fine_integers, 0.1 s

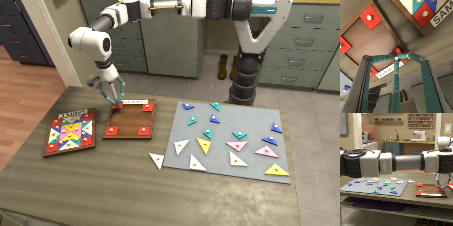R 504 -565 53, -1 0 -100, -81 -58 1, 7, tips 0 -10 198, 9 5 198, -9 5 198. Base. Camera 1143 -126 758, -65 -21 -73, -23 97 -7
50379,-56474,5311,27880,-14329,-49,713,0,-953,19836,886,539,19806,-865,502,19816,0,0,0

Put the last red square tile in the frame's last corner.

50524,-56494,4264,27851,-14467,55,0,0,-413,19671,155,114,19516,-136,80,19542,0,-3,0
